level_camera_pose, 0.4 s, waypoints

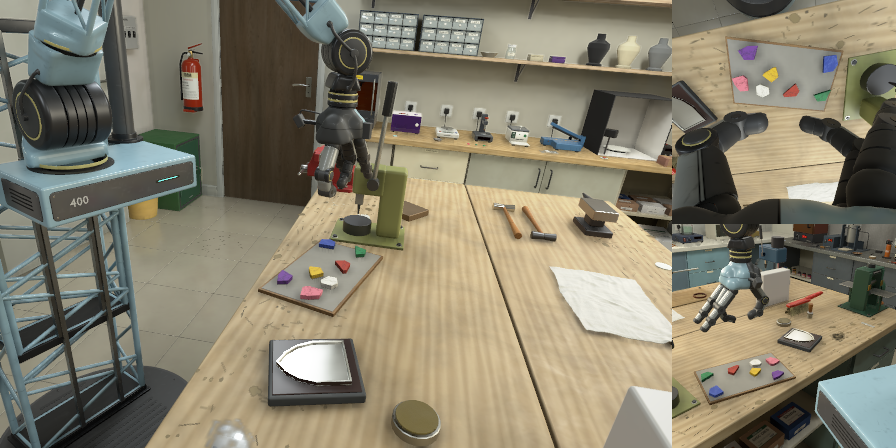R 22 304 900, 0 100 0, 38 0 93, 38, tips 0 -32 158, 30 124 158, 0 30 160, -30 124 158. Camera 509, 3 39 92, 100 -7 0
R506576475500600500538500593038t500500500i500500500m500500500r500500500

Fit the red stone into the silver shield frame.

R510590477500600500572500569028t500503500i500501499m500494499r500501499
